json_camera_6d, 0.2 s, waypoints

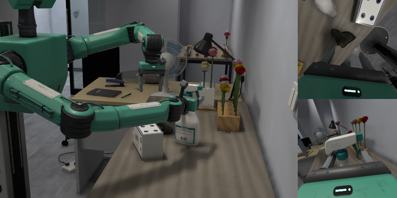R 184 -7 1498, 47 -24 85, 88 15 -44, 74. L 8 -46 1595, -5 95 30, -96 4 -29, 80. Base. Camera 630, 1 -96 -29
{"right": {"position": [0.184, -0.007, 1.498], "rotation": [0.025, -0.960, -0.280, 0.883, 0.153, -0.445], "gripper": 0.074}, "left": {"position": [0.008, -0.046, 1.595], "rotation": [0.285, 0.300, -0.910, -0.957, 0.037, -0.287], "gripper": 0.080}, "base": [0.000, 0.000, 0.000]}

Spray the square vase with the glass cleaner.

{"right": {"position": [0.184, -0.007, 1.498], "rotation": [0.021, -0.961, -0.274, 0.883, 0.147, -0.446], "gripper": 0.072}, "left": {"position": [0.009, -0.037, 1.603], "rotation": [0.505, 0.215, -0.836, -0.863, 0.134, -0.487], "gripper": 0.080}, "base": [0.000, 0.000, 0.000]}
